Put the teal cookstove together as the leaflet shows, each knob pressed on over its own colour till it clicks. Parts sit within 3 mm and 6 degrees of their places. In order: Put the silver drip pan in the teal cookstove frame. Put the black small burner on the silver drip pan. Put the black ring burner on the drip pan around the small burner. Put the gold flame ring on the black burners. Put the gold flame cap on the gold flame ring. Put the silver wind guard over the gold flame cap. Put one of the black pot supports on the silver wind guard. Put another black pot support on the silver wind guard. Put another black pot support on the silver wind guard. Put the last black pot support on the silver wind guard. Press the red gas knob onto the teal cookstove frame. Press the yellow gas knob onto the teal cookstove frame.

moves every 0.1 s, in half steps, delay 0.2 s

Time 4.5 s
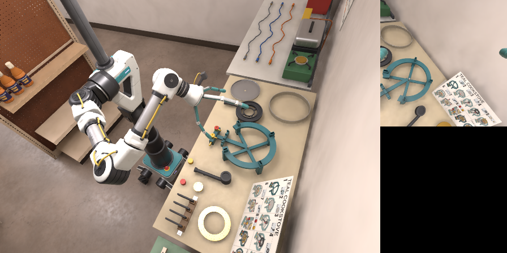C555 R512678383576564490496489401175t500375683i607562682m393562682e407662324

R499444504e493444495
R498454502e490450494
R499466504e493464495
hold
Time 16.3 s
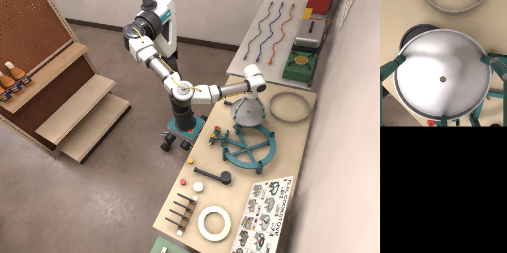C555 R547769445500600500495501400175t500404698i581548699m418548698e461685420

R485496362m458523473
R486498364
R486500366
R488512382
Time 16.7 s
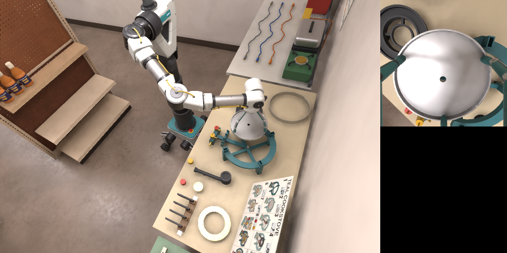C555 R544769422500600501495501400175t500404698i581548699m418548698e456683415

R490530408i543525472
R493550442m457523473
R496566472
R498566490i544524472
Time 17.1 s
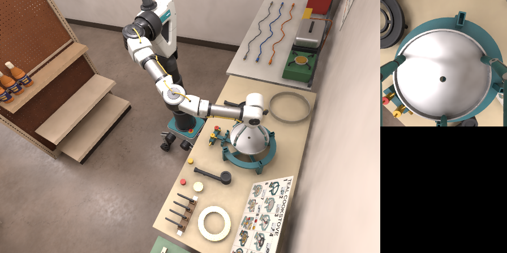C555 R542773405500600501495501400175t500404698i581548699m418548698e455683415

R498556500
R498536502
R499518504
hold
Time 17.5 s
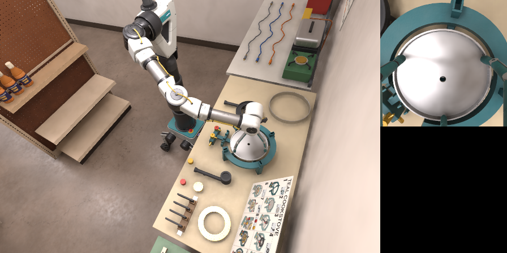C555 R542783403500600500495500400175t500404698i581547699m418548698e457687418

hold
Rm457523473
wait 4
Ri544524472
hold
Rm457522473
R497498503498500500500
R497502503496500501500
R497504505494500501500
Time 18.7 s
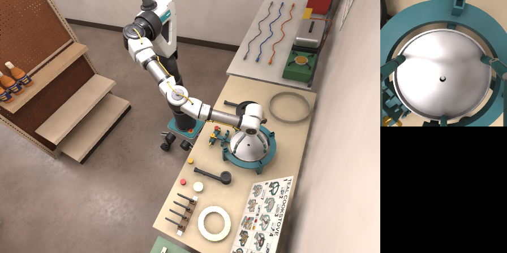C555 R542785403500600500495500400175t500404698i581547699m418548698e457688418

R497506505
R497508505
R497510503498500500500
R498512502
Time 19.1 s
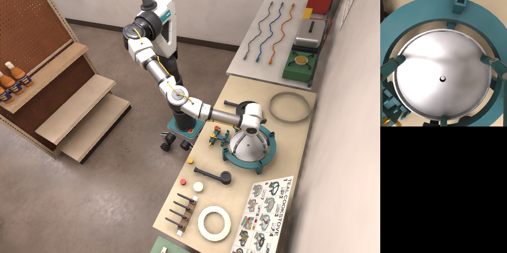C555 R542786403500600498495498400175t500404698i581547699m418548698e457688418

R499512504
R499510504i544524472
hold
hold
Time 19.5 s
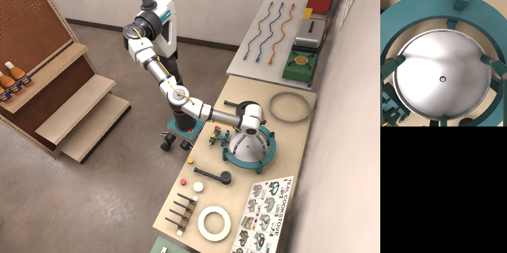C555 R542789403499600497495497400175t500404698i581547699m418548698e458689419

hold
Ri544523472m456522473
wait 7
R498502502
R498508502
R498518502
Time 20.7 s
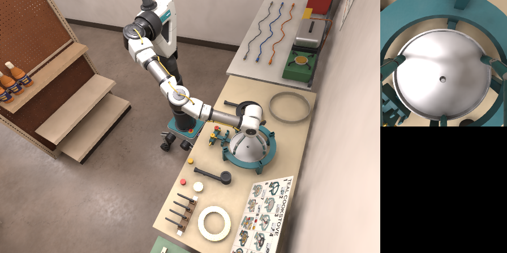C555 R542790403499600497495497400175t500403698i581547698m418548698e458690420

R498522502
R498524502
R499520504t500496498i515507493m486506494
Rt500506501i499499499m503498500
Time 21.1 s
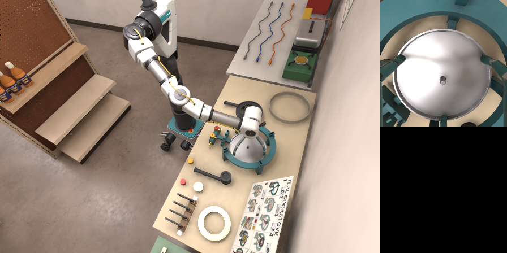C555 R542794403499600497495497400175t500403698i581547698m418548698e459691421

R499502504500502498500t500508501i495497500m507496501
R498498502t500509502i492495502m509495502
Rt500508501i493496502m507496502
R498498502498502500500t500514503i482490504m518490504
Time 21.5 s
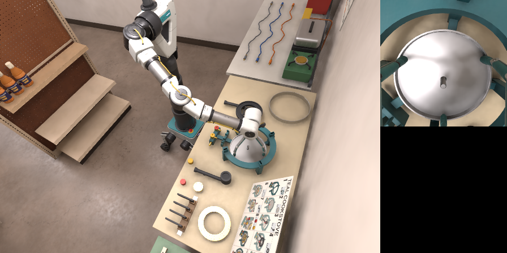C555 R542795403500600497494497400164t500411699i577544698m424544698e459692422

Rt500525504i468481504m532481504
Rt500501500i502501499m497501499
R496502501498502500500
Rt500488497m481511497
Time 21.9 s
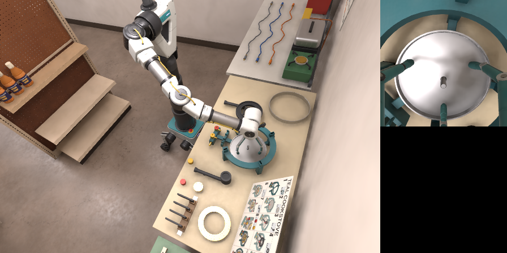C555 R542795404500600498493498400118t500426702i553531703m447531703e459692422

Rt500493499
Rt500495499
hold
hold
